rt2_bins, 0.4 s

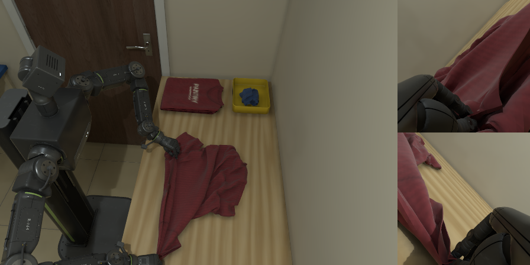R 471 -365 28, 29 8 -95, 92 24 30, 0, tips 14 29 103, 18 40 105, 3 35 104, -11 38 102, -23 39 92. L 474 157 28, 30 -8 -95, -92 25 -31, 0, tips 17 -39 103, 19 -48 107, 4 -37 102, -10 -38 102, -23 -40 92. Base. Camera 651 -741 1265, -4 65 -76, 100 7 1

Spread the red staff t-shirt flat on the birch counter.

0 123 127 130 128 127 128 255 128 128 128 128 128 128 128 128 128 128 128 128 128 128 128 124 128 130 128 127 128 255 128 128 128 128 128 128 128 128 128 128 128 128 128 128 128 69 122 127
